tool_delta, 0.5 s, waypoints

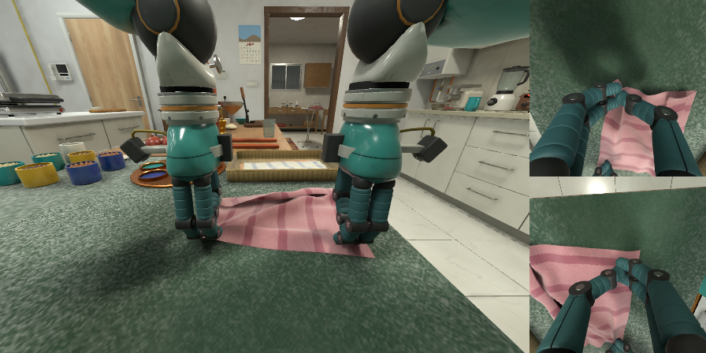R 114 162 202, 1 100 1, 1 1 -100, 0, tips 0 2 144, 12 5 148, -12 6 148. L -80 165 211, 1 100 0, 0 0 100, 0, tips 0 5 141, 12 -3 143, -12 -2 144. Base. Head 0 22. Camera 181, 0 37 93, 100 0 0

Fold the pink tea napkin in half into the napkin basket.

R500498502501500500500t500528478i500472482m500474484 L500501501500500500500t500479487i500516491m500520489 B500500500 E501499
